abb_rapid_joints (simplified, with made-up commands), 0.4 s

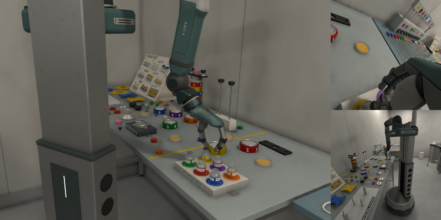R joints 88 80 112 -50 0, 92 -421 78, 1 -3 -100, 4 -100 3, 20, tips 15 30 123, 24 65 125, 7 66 126. Torso joints 981. Base. Camera -743 -731 444, 83 48 -27, 51 -86 1
MoveAbsJ [87.7,80.0,111.8,-50.5,0.4], v10, fine, tool0;
g_MoveTo 20.3;
Set_thumb [14.9,30.4,122.9];
Set_index [23.7,65.4,125.3];
Set_middle [6.7,66.1,125.6];
Set_torso [980.9];
Set_base [0.0,0.0,0.0];

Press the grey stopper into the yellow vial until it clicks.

MoveAbsJ [87.6,80.3,112.3,-51.9,0.3], v20, fine, tool0;
g_MoveTo 25.1;
Set_thumb [14.9,25.4,125.9];
Set_index [23.6,65.3,125.4];
Set_middle [6.6,66.3,125.6];
Set_torso [979.0];
Set_base [0.1,0.0,0.0];
